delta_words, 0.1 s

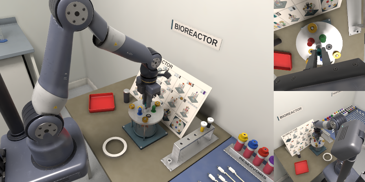R 56 586 685, -1 100 0, 57 0 -82, 16. Base. Camera 772, 1 60 80, 100 -2 0

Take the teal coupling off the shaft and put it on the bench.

R up 5 tipaway 0 close 16
